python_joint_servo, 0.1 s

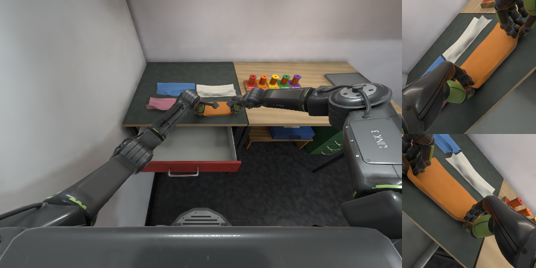R joints 87 28 -123 66 -112 24 -131, 653 -182 838, 4 1 -100, 97 24 4, 1, tips 16 41 123, 21 56 125, 4 58 124, -13 53 122, -27 54 109. L joints 50 0 -44 58 17 -60 25, 643 0 837, 4 -1 -100, -97 25 -4, 0, tips 16 -43 123, 21 -58 125, 4 -57 124, -13 -54 122, -27 -56 109. Torso joints 448. Base. Head 0 54. Camera 98 -1 1406, 58 0 -81, 0 -100 0
right.servo_j([1.525, 0.485, -2.145, 1.156, -1.962, 0.427, -2.278])
right.gripper.move(0.001)
right.move_thumb(0.016, 0.041, 0.123)
right.move_index(0.021, 0.056, 0.125)
right.move_middle(0.004, 0.058, 0.124)
right.move_ring(-0.013, 0.053, 0.122)
right.move_little(-0.027, 0.054, 0.109)
left.servo_j([0.866, 0.004, -0.760, 1.008, 0.290, -1.053, 0.428])
left.gripper.move(0.000)
left.move_thumb(0.016, -0.043, 0.123)
left.move_index(0.021, -0.058, 0.125)
left.move_middle(0.004, -0.057, 0.124)
left.move_ring(-0.013, -0.054, 0.122)
left.move_little(-0.027, -0.056, 0.109)
torso.move(0.448)
base.move(0.000, 0.000, 0.000)
head.move(0.001, 0.949)

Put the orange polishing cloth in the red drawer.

right.servo_j([1.535, 0.494, -2.143, 1.171, -1.975, 0.431, -2.269])
right.gripper.move(0.000)
right.move_thumb(0.017, 0.050, 0.120)
right.move_index(0.020, 0.050, 0.123)
right.move_middle(0.004, 0.055, 0.123)
right.move_little(-0.027, 0.055, 0.109)
left.servo_j([0.866, 0.011, -0.755, 1.027, 0.294, -1.058, 0.428])
left.move_thumb(0.017, -0.051, 0.120)
left.move_index(0.021, -0.053, 0.123)
left.move_middle(0.004, -0.055, 0.124)
